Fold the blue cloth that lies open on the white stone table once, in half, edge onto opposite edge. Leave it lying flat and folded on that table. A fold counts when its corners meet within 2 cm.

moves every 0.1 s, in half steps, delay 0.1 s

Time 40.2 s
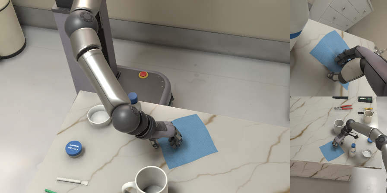C548 R499744420501600500594499533030t512518604i518561606m503561605r490561602e447678473

R501514504
hold
Rt501501500
hold
hold
Rt501504500i500496500m500496500r500495500
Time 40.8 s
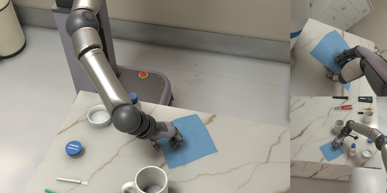C548 R499745421501600500594499533030t512517604i518560605m503560605r490561602e448678473

Rt501512500i500489500m500488500r500488500
hold
R499512502t501513500i500494500m500495500r500494500
Rt500507500i500496500m500497500r500497500
Rt500505499i500499500m500499500
Rt501514496i499492498m500495499r500493500
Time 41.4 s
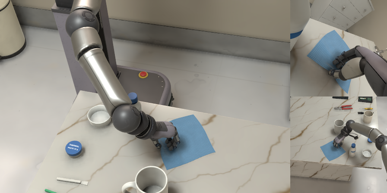C548 R499745420501600500594500533012t512525605i518550606m503549605r490550603e448678473

Rt503523491i499487495m500493497r500493499
Rt503522491i499488495
Rt502512495i500493497m500497499
Rt501508497i500495498m500499500r500499500
Rt501506498i500497499
Rt501504499m500500501r500499500
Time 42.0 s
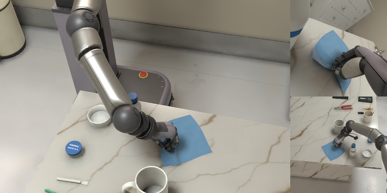C548 R499745421501600500594499533000t512533603i517544604m503544604r490542602e448678473

Rt500502500i499499500m500501501
R499510502t500500501r500499500
R499510502t500499501i500500501
hold
Rr500499500
hold
Rt500500501m500497498r500503499
Rt501504501r500504499
Rt501506500r500503499
Rt502507500i500500499
Rt502506499i500499499
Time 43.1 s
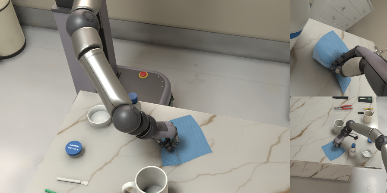C548 R499745421501600500594499533000t512535605i518545605m503543603r490544601e448678473

hold
Rt502504497
Rt501498497
Rt500495497
Rt500496497
